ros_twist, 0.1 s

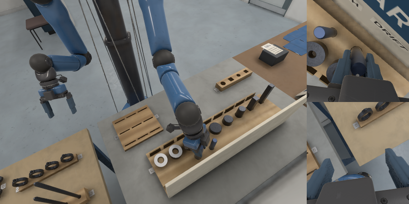R 417 -261 205, 50 0 -87, 0 -100 0, 94. L 670 296 127, 18 22 -96, 77 -64 0, 27. Base. Camera 886 148 760, -62 0 -79, 15 98 -11

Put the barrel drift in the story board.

right_twist: {linear: {x: 0.000, y: 0.000, z: 0.000}, angular: {x: 0.00, y: 0.00, z: 0.00}}
right_gripper: {position: 0.094}
left_twist: {linear: {x: -0.001, y: -0.002, z: -0.050}, angular: {x: 0.00, y: 0.00, z: 0.00}}
left_gripper: {position: 0.000}
cmd_vel: {linear: {x: 0.000, y: 0.000}, angular: {z: 0.00}}
